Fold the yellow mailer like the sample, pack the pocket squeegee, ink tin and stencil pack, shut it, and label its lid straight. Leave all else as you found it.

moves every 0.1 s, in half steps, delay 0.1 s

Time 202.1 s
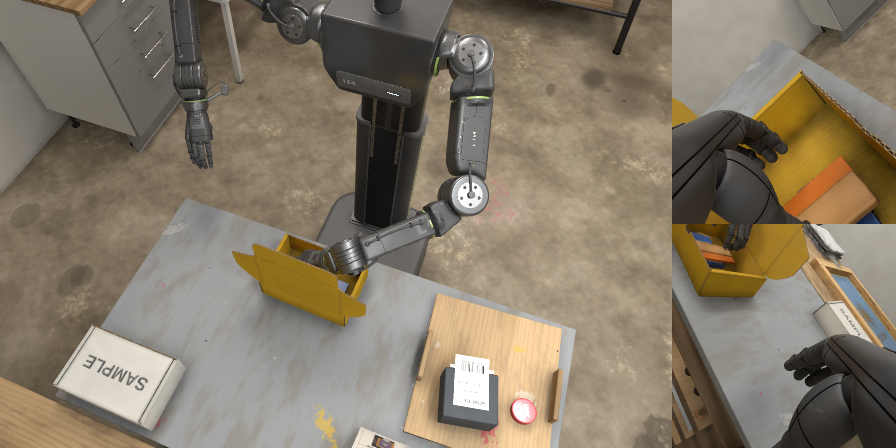C557 R414760476500600500507500400081t512489603i518589604m503589605r490590602l476587586e415665553 L486781397501600500591499458068t513501605i518421605m504420605r489420602l477420590e573730415

hold
hold
L503498501
hold
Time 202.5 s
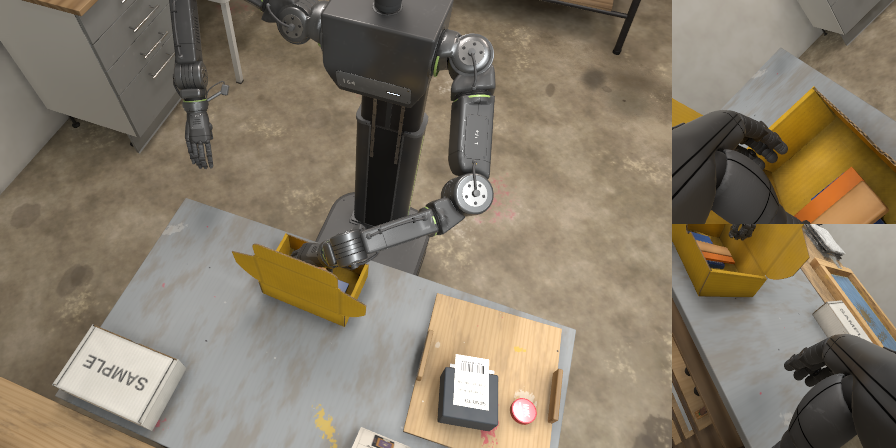C557 R414760476500600500507500400081t512489603i518589604m503589605r490590602l476587586e415665553 L486777397501600500591499458068t513501605i518421605m504420605r489420602l477420590e573729415

L509498499500498500500t500504500i500496500m500497500r500496500l499497499
L538496485500484500500t500506499i500494500m500494500r500494500l499495498
L571496470500470500500
L595494459500460500500
L606494454500458500500
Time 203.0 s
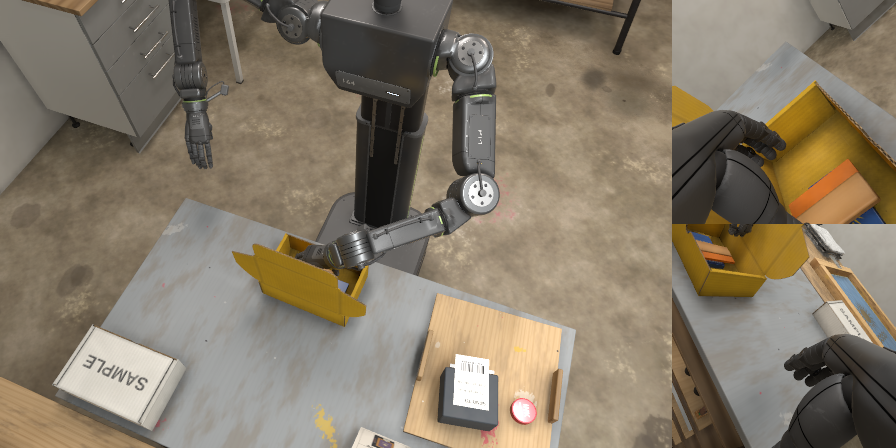C557 R414760476500600500507500400081t512489603i518589604m503589605r490590602l476587586e415664553 L490776394501600500594499465078t513506604i518415605m504415606r489415602l476416588e579729415

L608492453500456500500
L605494453500456500500e595484514
L605492453500456500500e592478516
L605494453500456500500
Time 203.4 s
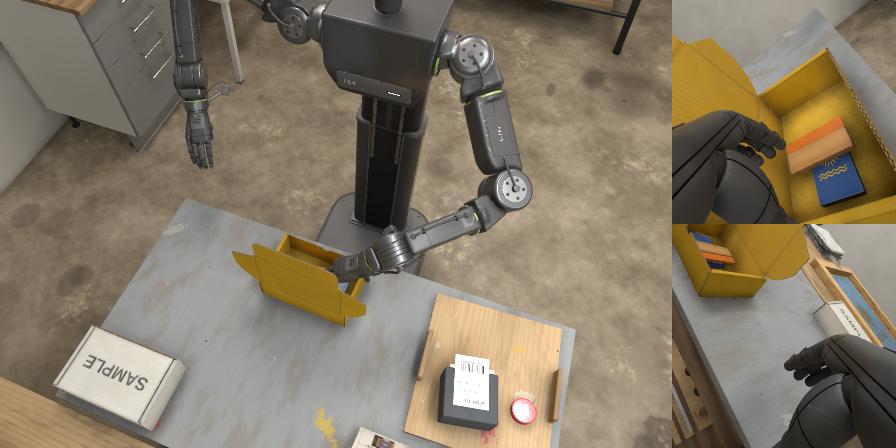C557 R415760476500600500507500400081t512489603i518589604m503589605r490590602l476587586e415665553 L510775385500600500600500494080t513507604i518415605m504414605r489415602l476415587e600727417

L605494453500456500500
L606494454500456500500
L606492454500454500500
L608492453499454498500
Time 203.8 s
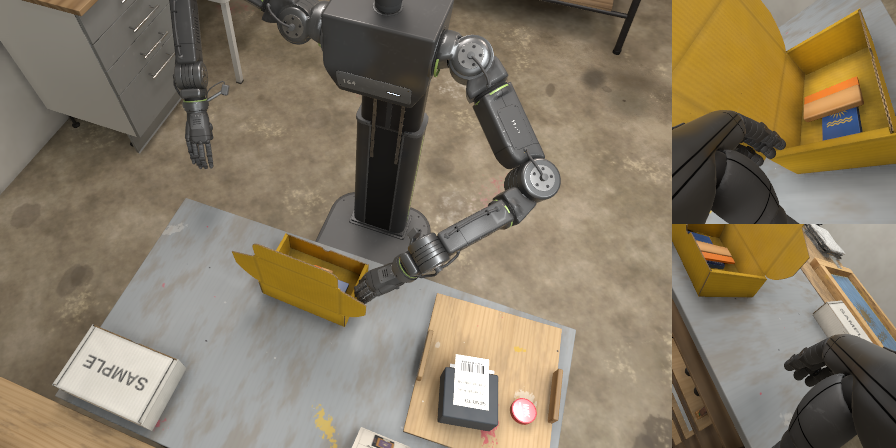C557 R415760476500600500507500400081t512489603i518589604m503589605r490590602l476587586e415665553 L528774377500600500598500520080t513507604i518415605m504414605r489415602l476415587e614723422

L605492453500456500500
L605494453500456500500
L605494453500456500500
L605494453499456498500
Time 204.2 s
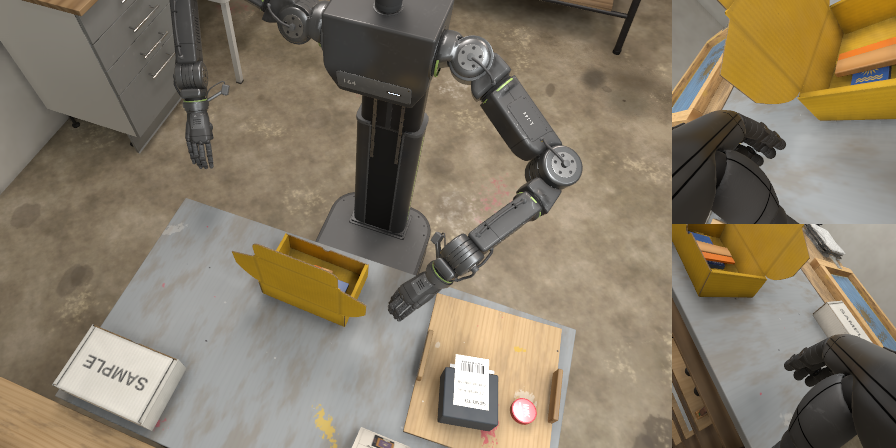C557 R415759476500600500507500400081t512489603i518589604m503589605r490590602l476587586e415665553 L544773370500600500591500543080t513507604i518415605m504414605r489415602l476415587e622720426

L605494453499456498500
L605492453499456498500
L605492456499454498500
L604492454500454500500
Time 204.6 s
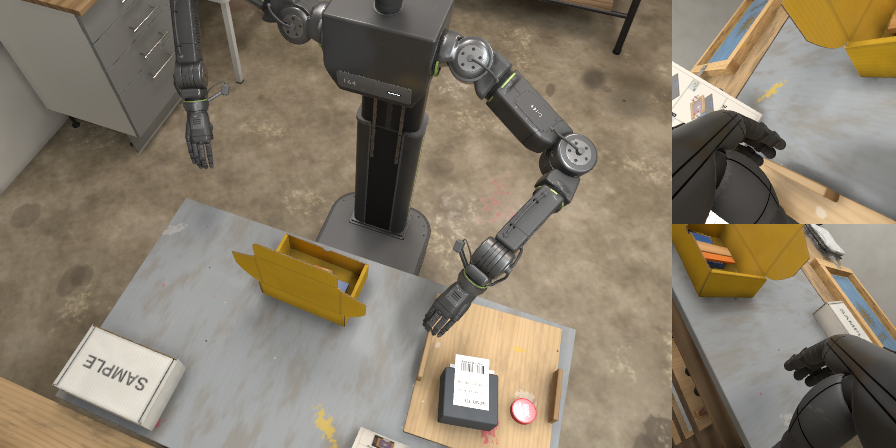C557 R415759476500600500507500400081t512489603i518589604m503589605r490590602l476587586e415665553 L564772360500600500574499567080t513507604i518415605m504414605r489415602l476415587e630715431

L604492454498456501500
L605494453499456498500e517480511
L605494453499456498500e513482508
L605492453499454498500e508482502
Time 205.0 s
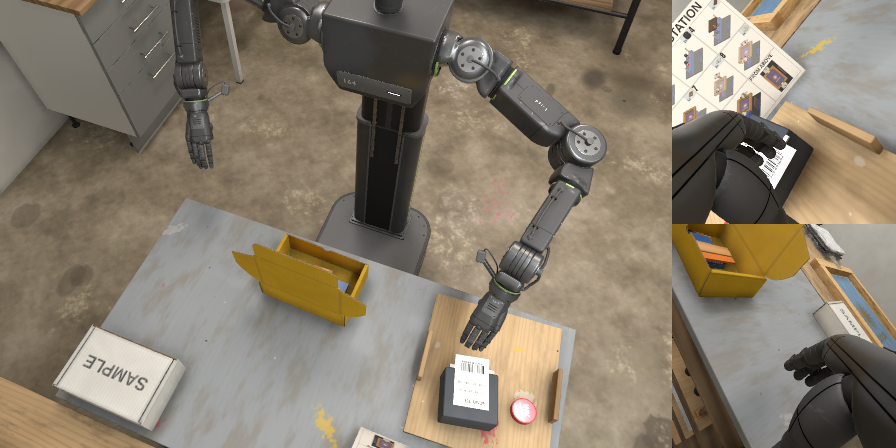C557 R415759476500600500507500400081t512489603i518589604m503589605r490590602l476587586e415665553 L582771352500600500554500584080t513507604i518415605m504414605r489415602l476415587e634712433

L605492456499454498500e506490501
L600492456499458498500
L571494470500470500500
hold
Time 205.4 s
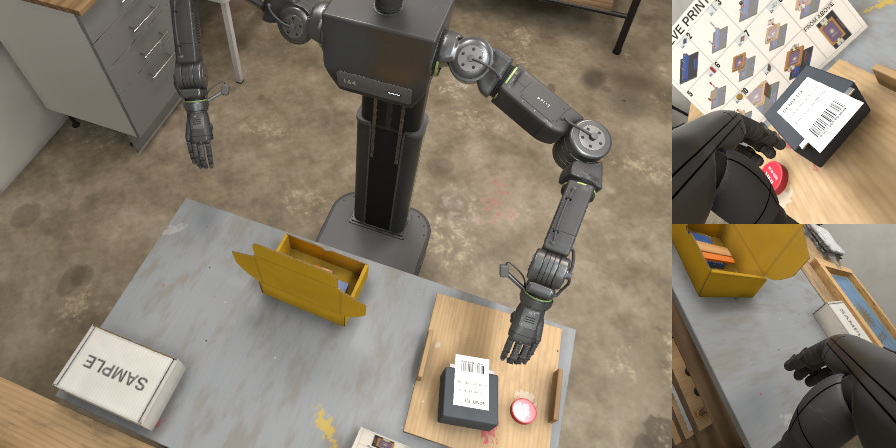C557 R415759476500600500507500400081t512489603i518589604m503589605r490590602l476587586e415665553 L598770345500600500533499594080t513507604i518415605m504414605r489415602l476415587e634710433

hold
hold
hold
hold
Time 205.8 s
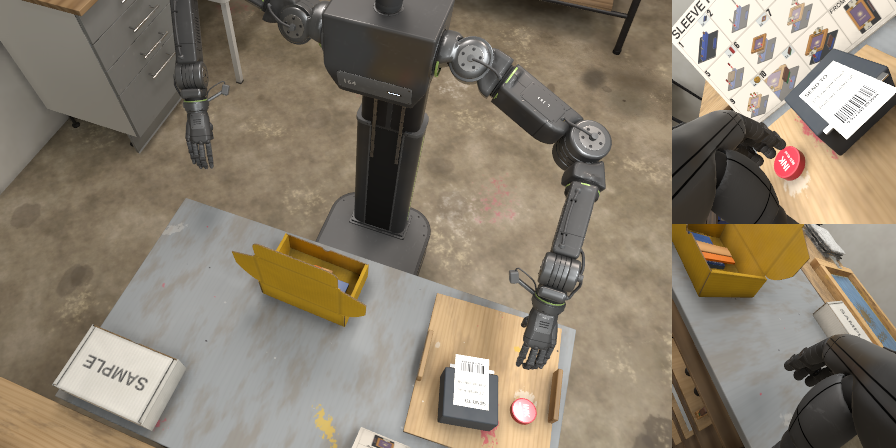C557 R415759476500600500507500400081t512489603i518589604m503589605r490590602l476587586e415665553 L602770343500600501526499597080t513507604i518415605m504414605r489415602l476415587e634710433

hold
hold
L499500503
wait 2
L499498503 B504502500
B514509500
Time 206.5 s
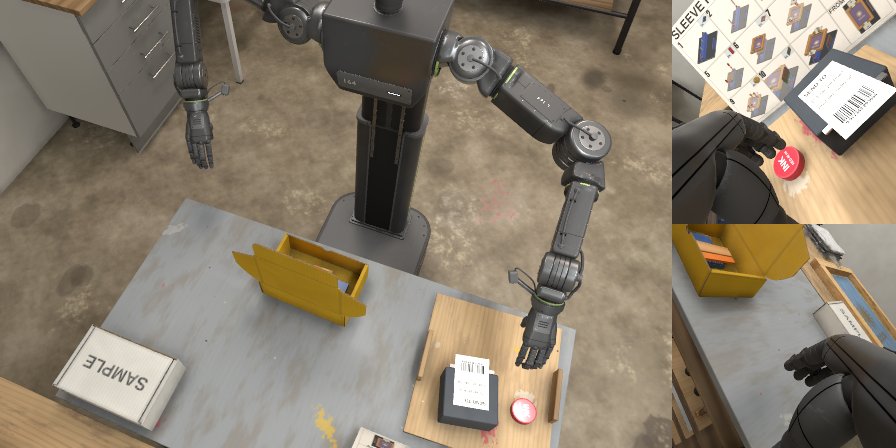C557 R415759475500600500507500400081t512489603i518589604m503589605r490590602l476587586e415665552 L602770343500600500526500596080t513507604i518415605m504414605r489415602l476415587e634710433

B526518500
L503508491500500500500 B534523501
B535523501
L503506493 B529519501
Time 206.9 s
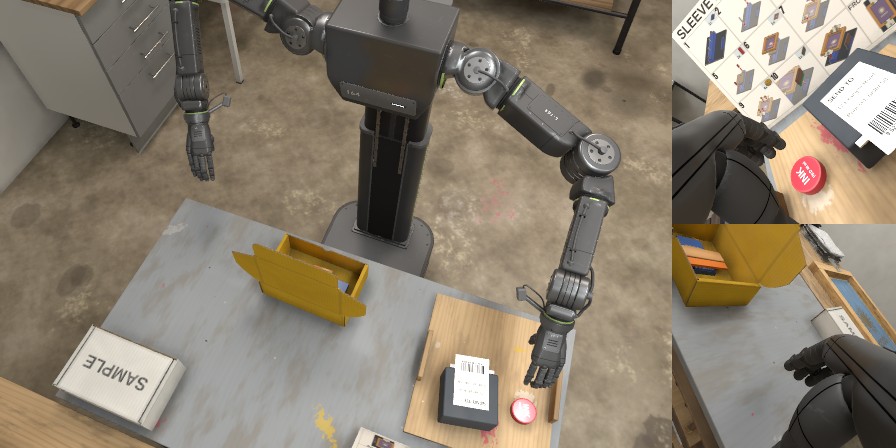C557 R418759459500600500507500400081t512489603i518589604m503589605r490590602l476587586e418665536 L606771326500600500526500597080t513507604i518415605m504414605r489415602l476415587e637710417

B515510500
hold
hold
hold
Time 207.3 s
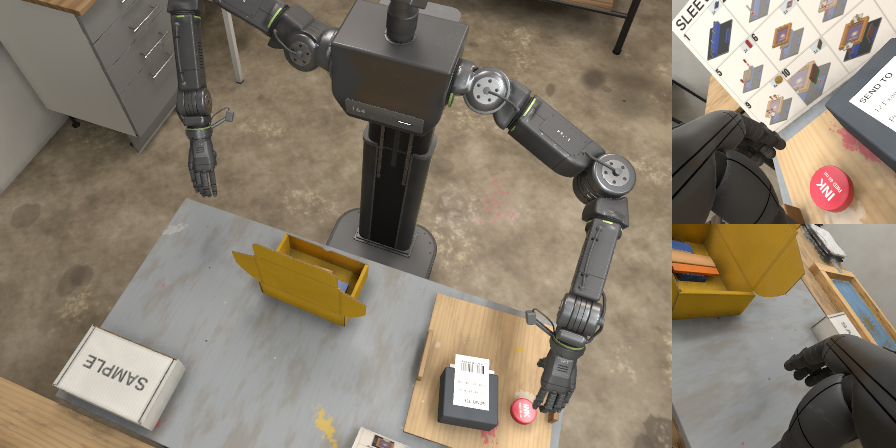C557 R419759454499600500507500400081t512489603i518589604m503589605r490590602l476587586e420664532 L607770322500600500526500597080t513507604i518415605m504414605r489415602l476415587e639710413

hold
hold
hold
hold
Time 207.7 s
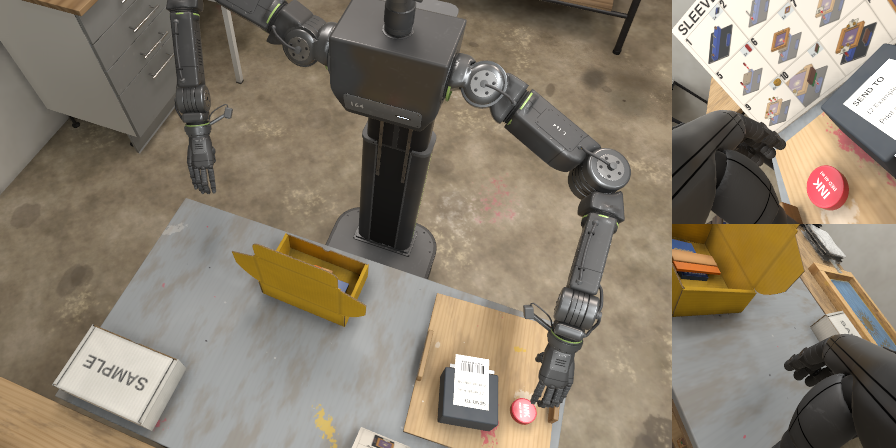C557 R419760454500600500507500400081t512489603i518589604m503589605r490590602l476587586e419665532 L606771322500600500526499597080t513507604i518415605m504414605r489415602l476415587e638710413

hold
hold
hold
hold
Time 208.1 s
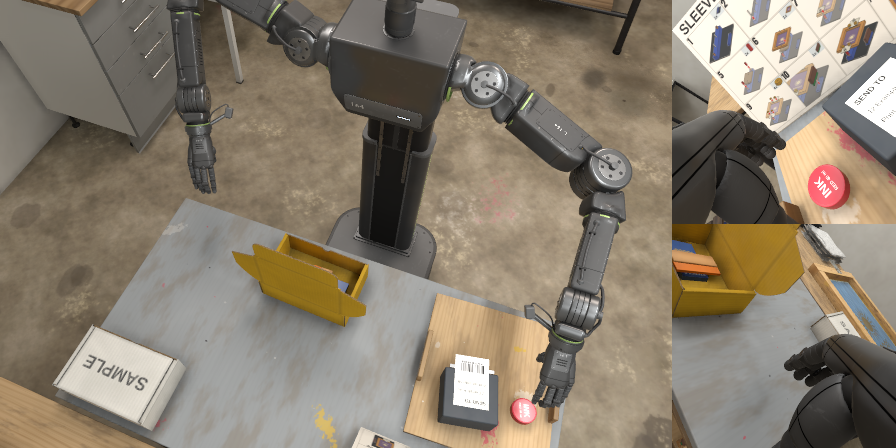C557 R419759455500600500507500400081t512489603i518589604m503589605r490590602l476587586e419665532 L606770323500600500526500597080t513507604i518415605m504414605r489415602l476415587e639710413

hold
L496526483
L491552468
L487574454
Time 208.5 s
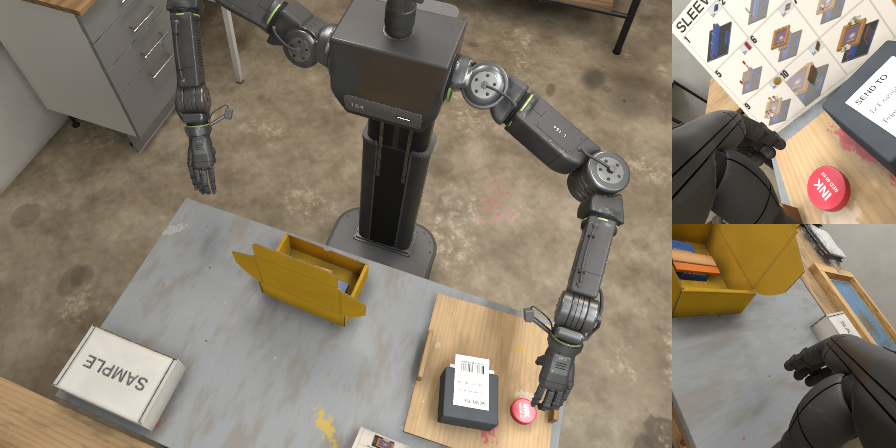C557 R419759455500600500507500400081t512489603i518589604m503589605r490590602l476587586e419665532 L606772321500600500526500597080t513507604i518415605m504414605r489415602l476415587e638711413

L486576449498500501500
L489554464
L494528483
hold
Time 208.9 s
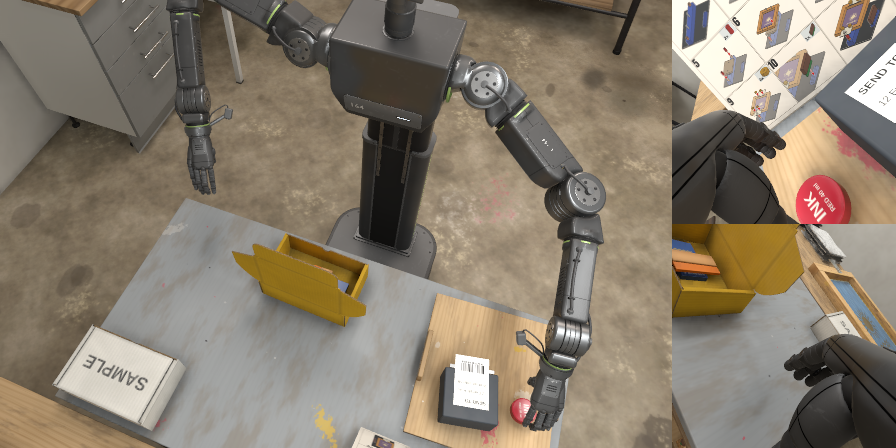C557 R419760455500600500507500400081t512489603i518589604m503589605r490590602l476587586e419665532 L604784313500600500526500597080t513507604i518415605m504414605r489415602l476415587e626720406

hold
hold
hold
L502524499
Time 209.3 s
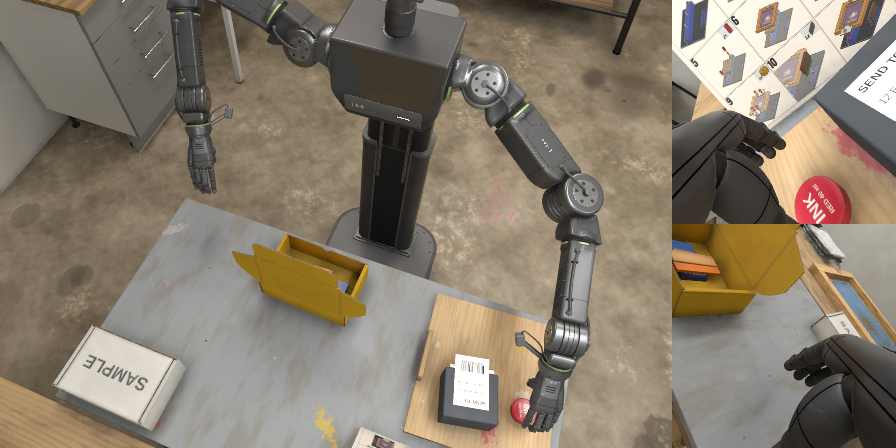C557 R419759455500600500507500400081t512489603i518589604m503589605r490590602l476587586e419665532 L604784313500600500526500597080t513507604i518415605m504414605r489415602l476415587e626720406

L503548501
L504562502
L504560502
L501554502
